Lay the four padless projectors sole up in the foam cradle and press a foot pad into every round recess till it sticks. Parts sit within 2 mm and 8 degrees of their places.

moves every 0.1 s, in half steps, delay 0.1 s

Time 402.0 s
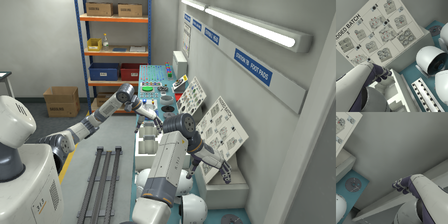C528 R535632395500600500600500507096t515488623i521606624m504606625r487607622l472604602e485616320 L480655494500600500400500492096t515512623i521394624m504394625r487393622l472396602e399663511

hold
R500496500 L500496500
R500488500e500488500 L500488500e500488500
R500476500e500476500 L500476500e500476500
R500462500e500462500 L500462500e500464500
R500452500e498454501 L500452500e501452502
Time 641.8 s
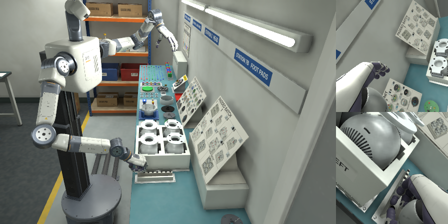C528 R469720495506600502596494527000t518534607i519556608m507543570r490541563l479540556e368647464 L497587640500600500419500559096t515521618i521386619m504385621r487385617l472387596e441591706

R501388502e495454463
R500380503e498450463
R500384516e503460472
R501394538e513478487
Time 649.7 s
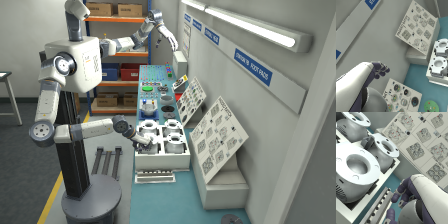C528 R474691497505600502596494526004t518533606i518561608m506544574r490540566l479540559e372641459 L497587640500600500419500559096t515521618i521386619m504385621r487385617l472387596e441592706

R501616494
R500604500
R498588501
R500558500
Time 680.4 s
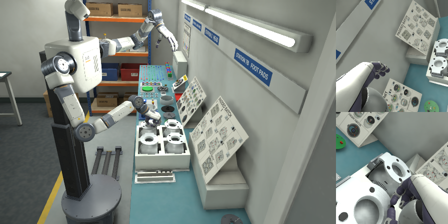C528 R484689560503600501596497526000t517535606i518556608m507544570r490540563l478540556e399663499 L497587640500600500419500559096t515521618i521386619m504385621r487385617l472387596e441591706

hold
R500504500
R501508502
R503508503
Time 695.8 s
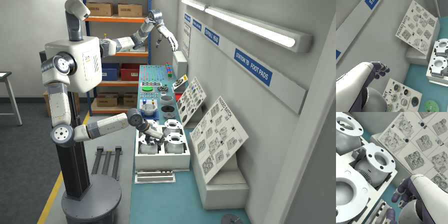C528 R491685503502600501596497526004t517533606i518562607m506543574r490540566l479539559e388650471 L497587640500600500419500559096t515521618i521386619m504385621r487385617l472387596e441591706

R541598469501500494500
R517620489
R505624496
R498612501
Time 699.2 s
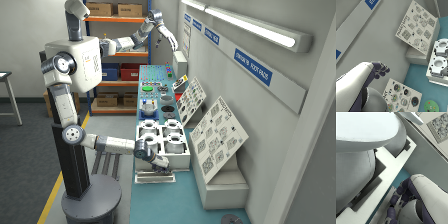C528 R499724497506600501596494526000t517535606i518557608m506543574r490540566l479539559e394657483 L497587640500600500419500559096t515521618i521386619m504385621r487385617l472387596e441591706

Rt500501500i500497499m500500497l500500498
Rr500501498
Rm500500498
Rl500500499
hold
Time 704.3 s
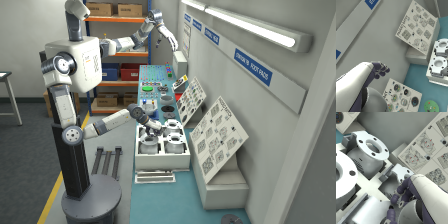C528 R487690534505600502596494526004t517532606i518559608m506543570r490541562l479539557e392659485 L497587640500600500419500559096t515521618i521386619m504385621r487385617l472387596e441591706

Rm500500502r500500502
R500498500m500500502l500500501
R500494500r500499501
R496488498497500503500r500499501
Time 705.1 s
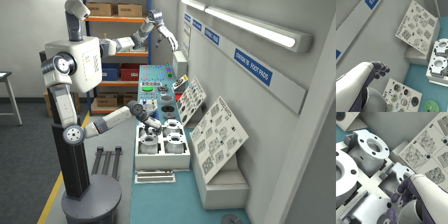C528 R485687533499600499597501526004t518533606i518561608m506543574r491540566l479539560e393658484 L497587640500600500419500559096t515521618i521386619m504385621r487385617l472387596e441591706

R493496498
hold
hold
hold
R501514502
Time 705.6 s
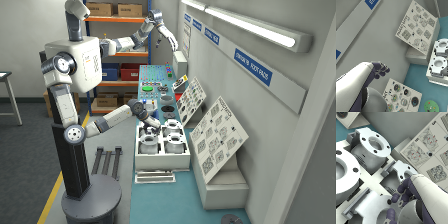C528 R483686532495600498596505526004t518533606i518561608m506543574r491540566l479539560e395657483 L497587640500600500419500559096t515521618i521386619m504385621r487385617l472387596e441591706

R503528500
R501532502
R500522500
R500510500
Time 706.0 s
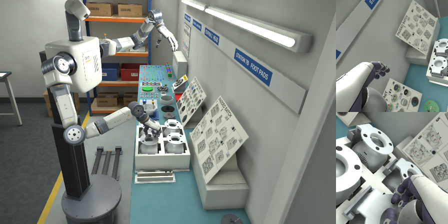C528 R484690533495600498596505526004t518533606i518561607m506543574r491540566l479539560e394658484 L497587640500600500419500559096t515521618i521386619m504385621r487385617l472387596e441591706

hold
Ri500501501
Ri500501502
hold
R499494498
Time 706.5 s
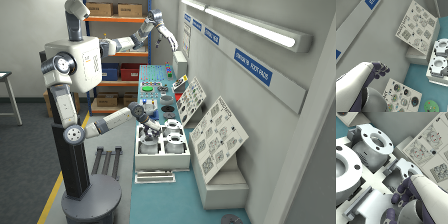C528 R484691533496600498596505526004t518533606i518560607m506543574r491540566l479539560e394658484 L497587640500600500419500559096t515521618i521386619m504385621r487385617l472387596e441591706

R499472498i499502502
R510460481502500499500
R529462453502500496500i499500500
R543478423502500493500i500499499
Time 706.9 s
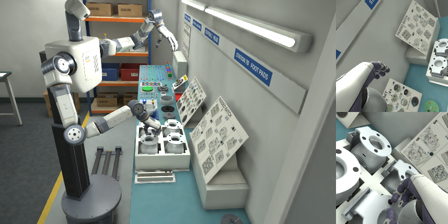C528 R484686532496600499596505526004t518533606i518562609m506543574r491540566l479539560e395657483 L497587640500600500419500559096t515521618i521386619m504385621r487385617l472387596e441591706

R554488409502500493500
R557496402504500492500
R558498403502500490500
R553514407502500490500
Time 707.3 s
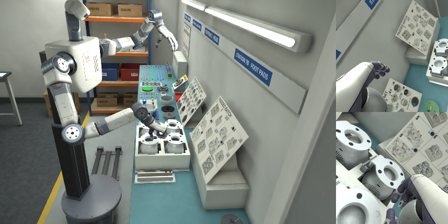C528 R492683518499600500596501526004t518533606i518561608m506543574r491540566l479539560e396652478 L497587640500600500419500559096t515521618i521386619m504385621r487385617l472387596e441591706

R549538418501500492500
R538568435501500494500
R521592462
R509608485500500497500
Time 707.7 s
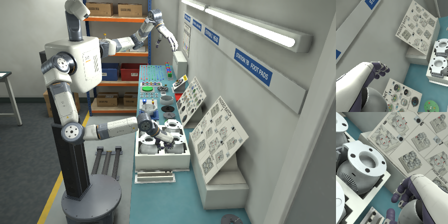C528 R503689500505600501596495526004t518533606i518561608m506543574r491540566l479539560e398650476 L497587640500600500419500559096t515521618i521386619m504385621r487385617l472387596e441591706

R500614497
R498604501
R498586501
R498558501
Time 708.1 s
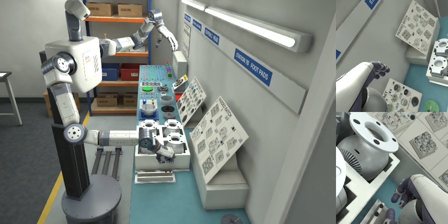C528 R504710498506600502596494526004t518533606i518561608m506543574r491540566l479539560e398654481 L497587640500600500419500559096t515521618i521386619m504385621r487385617l472387596e441591706

R498530501
hold
hold
hold
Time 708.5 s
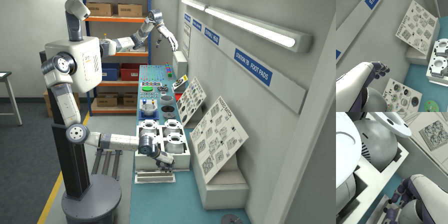C528 R504718498506600502596494526004t518533606i518561608m506543574r491540566l479539560e398655483 L497587640500600500419500559096t515521618i521386619m504385621r487385617l472387596e441591706

R501516502
R501532502
R501538502
R501530502
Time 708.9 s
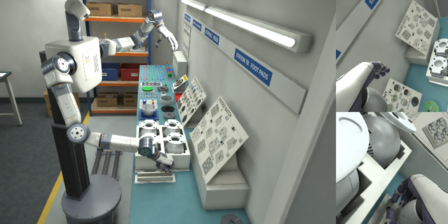C528 R504721498506600502596494526004t518533606i518561608m506543574r491540566l479539560e399656484 L497587640500600500419500559096t515521618i521386619m504385621r487385617l472387596e441591706

R500516500
R500506500
Rt500500501
hold
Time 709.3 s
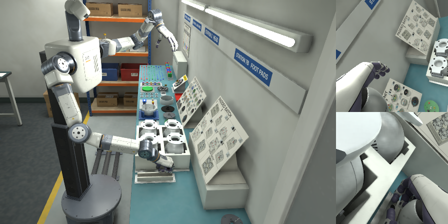C528 R504724498506600502596494526004t518533606i518561608m506543574r491540566l479539560e400656486 L497587640500600500419500559096t515521618i521386619m504385621r487385617l472387596e441591706

hold
Rt500504501i501495500
hold
Ri501495500
Rt500497500i501495500
Rt500499499i500498499l500500499
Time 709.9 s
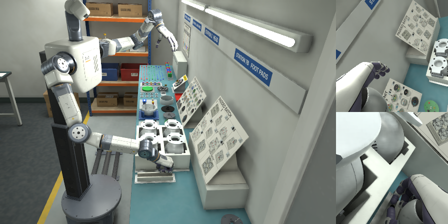C528 R504724498506600501596494526000t518536607i519557608m506543574r491540566l479539560e400656486 L497587640500600500419500559096t515521618i521386619m504385621r487385617l472387596e441591706

Rm500500498r499501498l500500498
hold
Rt500501500i500498499m500500498r500501498l500500498
hold
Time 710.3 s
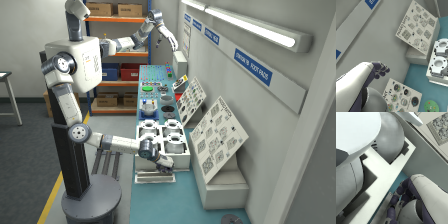C528 R505724498506600501596494526000t518535606i519557608m506543572r490541564l479539558e400656486 L497587640500600500419500559096t515521618i521386619m504385621r487385617l472387596e441591706

hold
Rt500501500m500500499r500500499
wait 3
R499500498
hold
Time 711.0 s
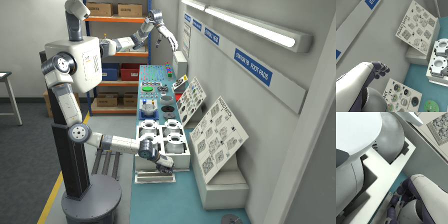C528 R504724498506600501596494526000t518535606i518557608m506543571r490541563l479539557e400656486 L497587640500600500419500559096t515521618i521386619m504385621r487385617l472387596e441591706

R499498498
hold
R501496502
R501494502
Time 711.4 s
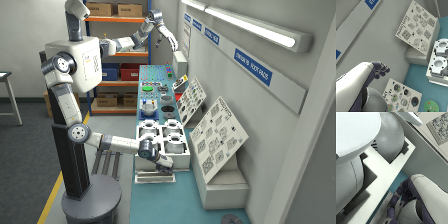C528 R504724498506600501596494526000t517534606i519556608m506543571r490541563l479539557e400656486 L497587640500600500419500559096t515521618i521386619m504385621r487385617l472387596e441591706

R503492500
R502490499
R500480500
R500464500
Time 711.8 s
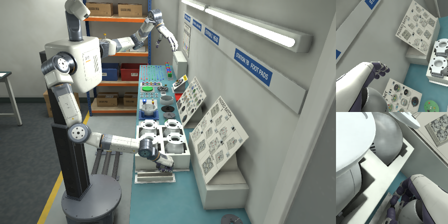C528 R504722498506600501596494526000t517534606i519556608m506543571r490541563l479539557e400656485 L497587640500600500419500559096t515521618i521386619m504385621r487385617l472387596e441591706

R500440500
R500416500
R500398500
R500390500
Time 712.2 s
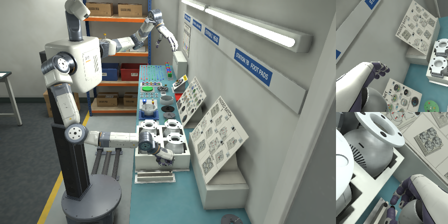C528 R504710498506600501596494526000t517534606i519556608m506543571r490541563l479539557e398655482 L497587640500600500419500559096t515521618i521386619m504385621r487385617l472387596e441591706

R497390505
R486394517501500502500
R468410534
R449434555
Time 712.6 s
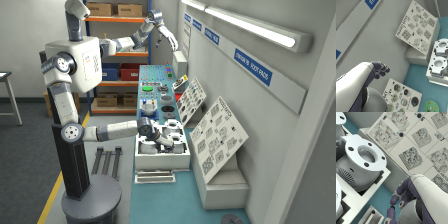C528 R503689500506600501596494526000t517534606i519556608m506543571r490541563l479539557e397651476 L497587640500600500419500559096t515521618i521386619m504385621r487385617l472387596e441591706

R432464571
R424484581
R422496582
R422500582
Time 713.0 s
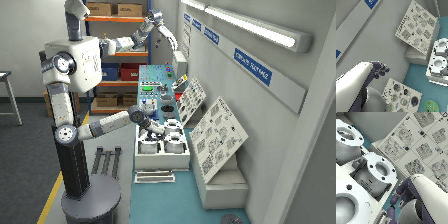C528 R490682513506600501596494526000t517534606i519556608m506543571r490541563l479539557e391653475 L497587640500600500419500559096t515521618i521386619m504385621r487385617l472387596e441591706

R424498581
R429498577
R438502566
R454506551
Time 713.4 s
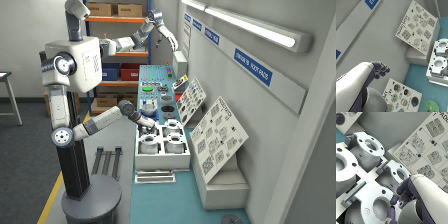C528 R476682528506600502596494526000t517534606i519556608m506543571r490541563l479539557e383657478 L497587640500600500419500559096t515521618i521386619m504385621r487385617l472387596e441591706

R471508531
hold
R497502503
hold
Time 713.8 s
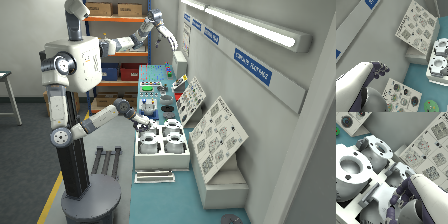C528 R471683534506600502596494526000t517534606i519556608m506543571r490541563l479539557e380660480 L497587640500600500419500559096t515521618i521386619m504385621r487385617l472387596e441591706

hold
R501518502500500503500
R501536504
R501540504
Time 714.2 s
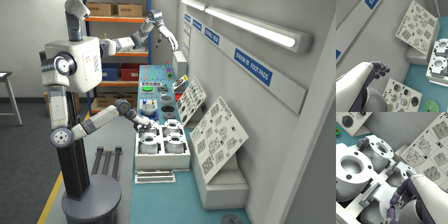C528 R471685534505600502596495526000t517534606i519556608m506543571r490541563l479539557e380660481 L497587640500600500419500559096t515521618i521386619m504385621r487385617l472387596e441591706

R500528503498500501500
R500514500
hold
hold
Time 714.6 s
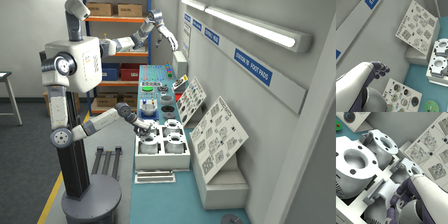C528 R471690534504600501596496526000t517534606i519556608m506543571r490541563l479539557e379661482 L497587640500600500419500559096t515521618i521386619m504385621r487385617l472387596e441591706

hold
Ri500499500
Rt500499500i500499500
Rt500498500i500502500
Rt500497500i500503499
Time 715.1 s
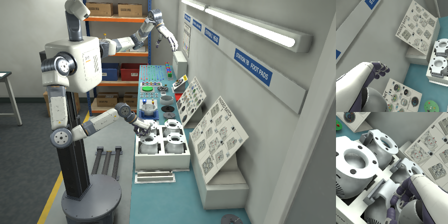C528 R471690534504600501596496526001t517534606i519556608m506543571r490541563l479539557e379661482 L497587640500600500419500559096t515521618i521386619m504385621r487385617l472387596e441591706

Rt500499500i499505500m500500501r500500501l500500501
Rm500500502r500500502l500500502
Rt500501500
Rm500500502r500500502
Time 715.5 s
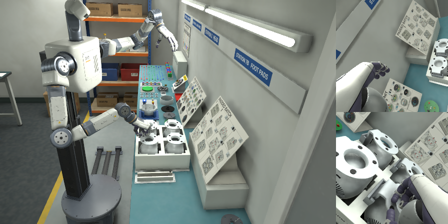C528 R471690534504600501596496526004t517532606i518560608m506543572r490541564l479539558e379661482 L497587640500600500419500559096t515521618i521386619m504385621r487385617l472387596e441591706

R500498500l500500501
R501494502
R499488498500500503500m500501501
R491482495499500508500
R484482490497500513500
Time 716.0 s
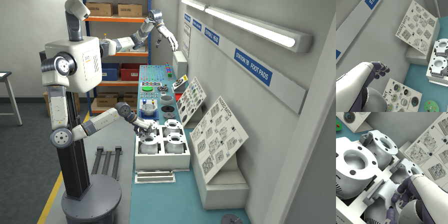C528 R471689534504600501596496526004t517533606i518561608m506543574r490541566l478539559e379661482 L497587640500600500419500559096t515521618i521386619m504385621r487385617l472387596e441591706

R482486491496500514500
R488492495
R493496498498500504500
hold
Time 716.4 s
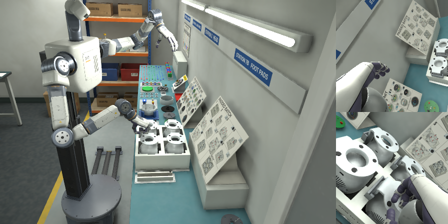C528 R467686533496600499596504526004t517533606i518561608m506544574r490541566l478539559e381660480 L497587640500600500419500559096t515521618i521386619m504385621r487385617l472387596e441591706

hold
hold
R502514499
R502526499500500503500
R499528498
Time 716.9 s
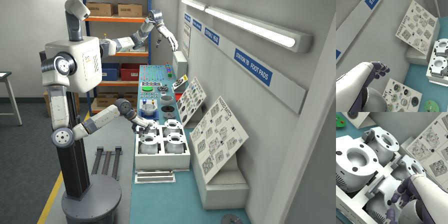C528 R467686533496600499596504526004t517533606i518561608m506544574r490541566l478539559e381660480 L497587640500600500419500559096t515521618i521386619m504385621r487385617l472387596e441591706

R500520500
R500510500
Ri500501500
hold
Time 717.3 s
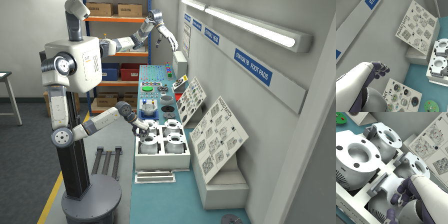C528 R467690533495600499596505526004t517533606i518560607m506544574r490541566l478539559e380660481 L497587640500600500419500559096t515521618i521386619m504385621r487385617l472387596e441591706

Ri500502501
hold
R500490500i499502502
R502468499
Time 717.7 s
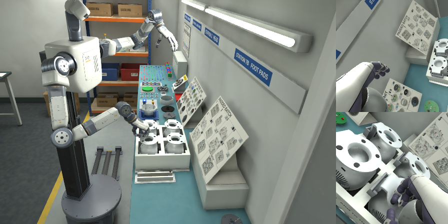C528 R467690533495600499596505526004t517533606i519560607m506544574r490541566l478539559e380660481 L497587640500600500419500559096t515521618i521386619m504385621r487385617l472387596e441591706

R520458483502500499500
R549466459502500496500
R574482439501500494500i500500499
R587490429501500494500
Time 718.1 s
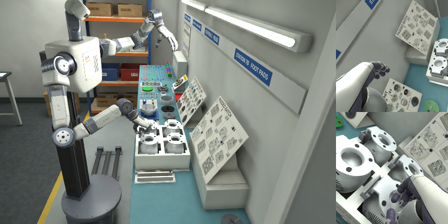C528 R471684530496600499596504526005t517533606i518561608m506544574r490541566l478539559e384658479 L497587640500600500419500559096t515521618i521386619m504385621r487385617l472387596e441591706

R590496426502500493500
R591498425502500493500
R591498428501500492500
R591498428501500492500
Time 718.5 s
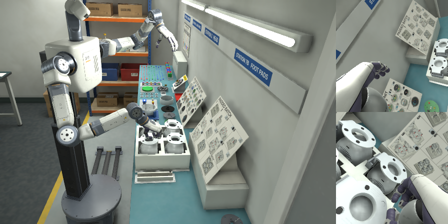C528 R488683516499600500596501526005t517533606i518561607m506544574r490541566l478539559e391654477 L497587640500600500419500559096t515521618i521386619m504385621r487385617l472387596e441591706

R586512432501500492500
R580534434502500493500
R562564449502500493500
R539590468
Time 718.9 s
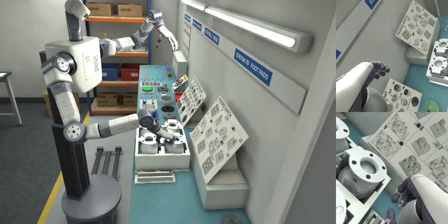C528 R505685503504600501596496527005t517533606i518561607m506544574r490541566l478539559e401650478 L497587640500600500419500559096t515521618i521386619m504385621r487385617l472387596e441591706

R517610486
R505618496
R498608501
R498592504
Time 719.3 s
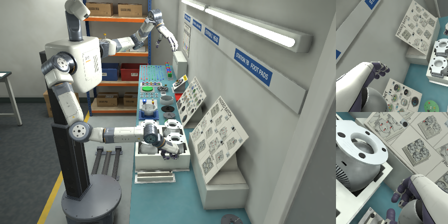C528 R510704498505600502596494526005t517533606i518561607m506544574r490541566l478539559e404652483 L497587640500600500419500559096t515521618i521386619m504385621r487385617l472387596e441591706

R497564503
hold
hold
R500500500
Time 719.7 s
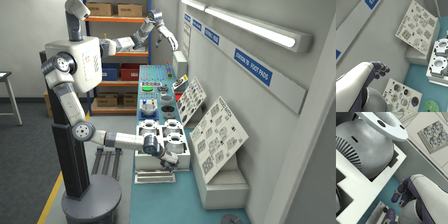C528 R510717498506600502596494526005t517533606i518561607m506544574r490541566l478539559e404654487 L497587640500600500419500559096t515521618i521386619m504385621r487385617l472387596e441591706

hold
hold
R501516502
R501532502
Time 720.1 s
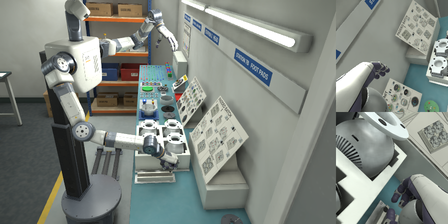C528 R510718498506600502596494526005t517533606i518561607m506544574r490541566l478539559e404655487 L497587640500600500419500559096t515521618i521386619m504385621r487385617l472387596e441591706

R500540503
R500530500
R500518500
hold
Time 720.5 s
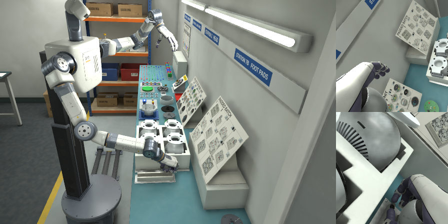C528 R510724498506600502596494526004t517533606i518561607m506544574r490541566l478539559e406655490 L497587640500600500419500559096t515521618i521386619m504385621r487385617l472387596e441591706

Rt500500501
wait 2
Rt500504501i500496501
hold
Ri500495500
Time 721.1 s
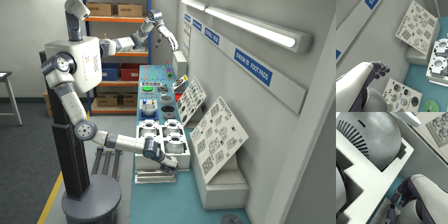C528 R510724499506600501596494526003t517534606i518561608m506544574r490541566l478539559e406655490 L497587640500600500419500559096t515521618i521386619m504385621r487385617l472387596e441591706

Ri501494499
Rt501498499i501498498
Rm500500498r500500499l501500499
Rm500500497r500500498l501500498
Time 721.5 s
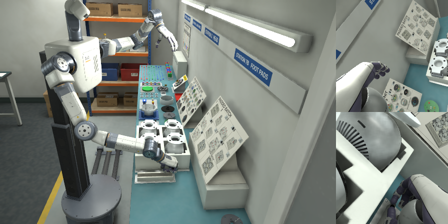C528 R510724499506600501596494526000t517536606i518558609m506544574r490541566l478539559e406655490 L497587640500600500419500559096t515521618i521386619m504385621r487385617l472387596e441591706

Rr500500497
hold
Rt500500501i500499500m500500499l500500499
hold
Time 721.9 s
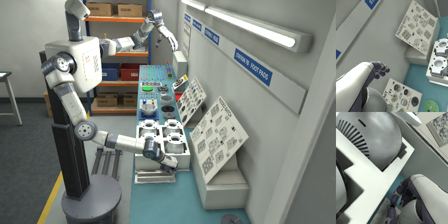C528 R510724499506600502596494526001t518535605i519557607m507544571r490541563l479539557e406655490 L497587640500600500419500559096t515521618i521386619m504385621r487385617l472387596e441591706

hold
Ri500498500
R500500500
Rm500500499
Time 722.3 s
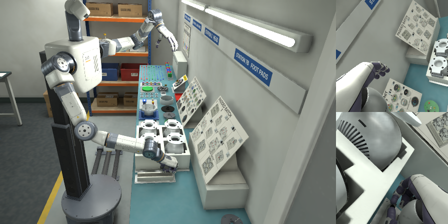C528 R510724499506600502596494526000t518535605i519557608m507544571r490541563l479539557e406655490 L497587640500600500419500559096t515521618i521386619m504385621r487385617l472387596e441591706

Rt500501500
R502498499i500498499
hold
R502496499
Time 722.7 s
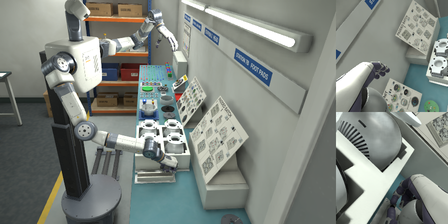C528 R510724499506600502596494526000t518535605i519557608m507544570r490541563l479539557e406655490 L497587640500600500419500559096t515521618i521386619m504385621r487385617l472387596e441591706

R500496500
R500492500
R500492500
R500480500
